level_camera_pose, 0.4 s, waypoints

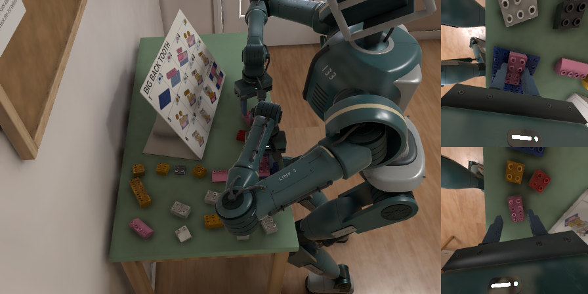R 76 912 953, 0 100 0, -90 1 -44, 51. L 99 945 749, 0 100 0, -100 0 -2, 30. Base. Camera 1694, -2 76 65, 100 3 0
R519728488500600500410501456051 L525736437500600500400500498030 B500500500

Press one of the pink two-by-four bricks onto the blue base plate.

R519728488501600500410501456051 L525740437500600500400500498020
